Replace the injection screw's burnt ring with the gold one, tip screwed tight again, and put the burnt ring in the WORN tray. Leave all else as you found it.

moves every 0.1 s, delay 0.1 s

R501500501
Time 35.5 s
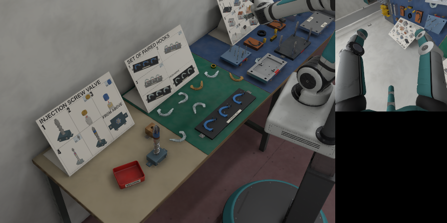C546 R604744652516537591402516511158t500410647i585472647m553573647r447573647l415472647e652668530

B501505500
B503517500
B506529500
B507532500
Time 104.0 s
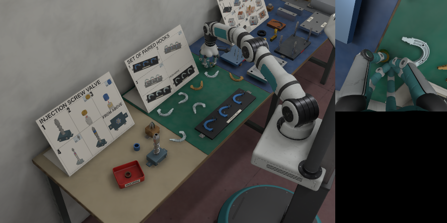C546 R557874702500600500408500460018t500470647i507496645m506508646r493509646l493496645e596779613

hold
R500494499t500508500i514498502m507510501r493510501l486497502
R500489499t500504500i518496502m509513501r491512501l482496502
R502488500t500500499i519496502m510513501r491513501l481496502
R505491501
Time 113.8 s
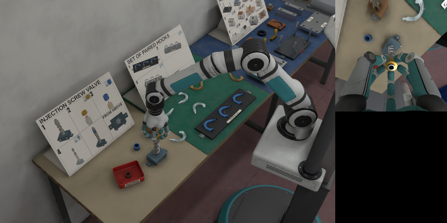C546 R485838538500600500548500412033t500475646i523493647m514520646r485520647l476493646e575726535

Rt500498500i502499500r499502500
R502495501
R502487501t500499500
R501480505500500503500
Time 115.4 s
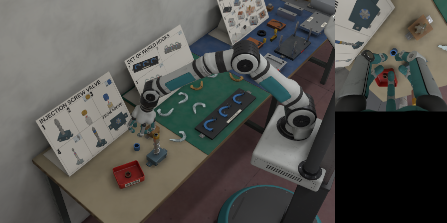C546 R465848554478597502566517427040t500472646i526492647m516522646r483522647l473491646e569733541

R491528497499493485500
R494527498499495488500
R497522499499496492500
R500514499500498496500
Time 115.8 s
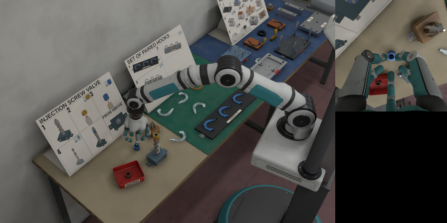C546 R462860552498600500574502433040t500472646i526492647m516522646r483522647l473491646e555750542

hold
R502500500500500500500
hold
R501499501
R501502501i501500500m501501500r500501500
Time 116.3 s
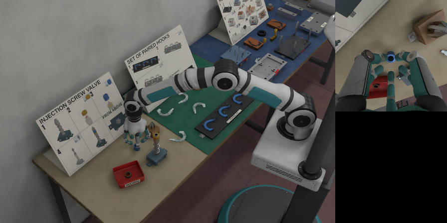C546 R462863552500600500575500434040t500472646i526492647m516522646r483522647l473491646e553755542

R501507500
R501513500
R501518500
R502520500
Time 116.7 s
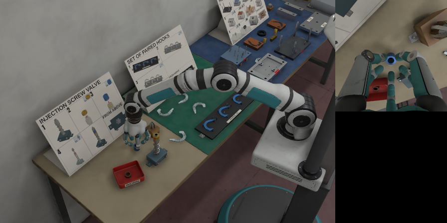C546 R462866552500600500575500434041t500472646i527491647m517523646r484523647l473491646e552757542

R502516500
R501509500l499500501
R501504500
hold
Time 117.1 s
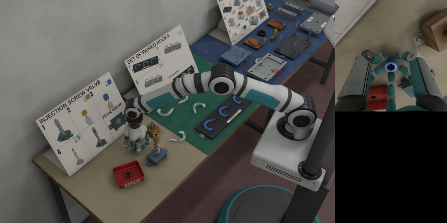C546 R462873552500600500575500434041t500472646i527491647m517523646r483523647l473491646e550761542

hold
R502498501
Rt500503500i497501500m498498500r502497500l504501500
Rt500505500i495501500m496495500r503496500l506502500
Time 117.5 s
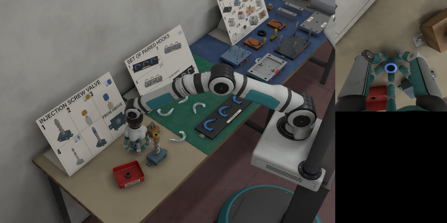C546 R462874552500600500575500434040t500473646i527492647m517523646r484523647l473491647e550761542

Rm495492500r503496500
Rt500505500i495501500m498496500r503496500l506502499
Rt500505500i495502500m497496500r503496500l505502500
Rt500501500i498501499m499499499r501498499l502501499
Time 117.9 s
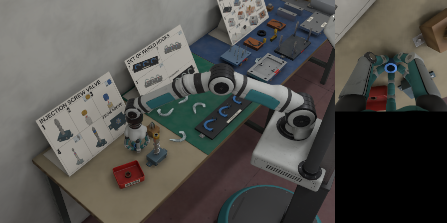C546 R462874552500600500575500434029t500478647i522493647m513517647r487519647l479493647e550761542

Rt500502498i495502497m496495497r503495497l506502497
Rt500504497i493502496m495493495r504493495l509503495
R501494500i494502497m495494496r504494496l508503496
R501486500500500502500
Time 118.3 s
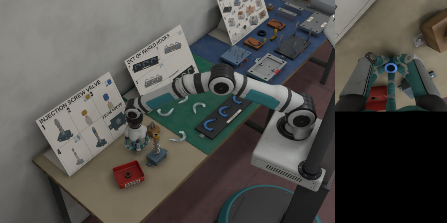C546 R462874552500600500575500434025t500479646i520493646m512516646r488517646l480493646e550761542

R502476500500499506500
R504467500501499511500
R505463499502499514500t500505498i494502497m495494497r504494497l509504496
R506464498502499516500t500506497i492502496m494493496r504493496l510504494
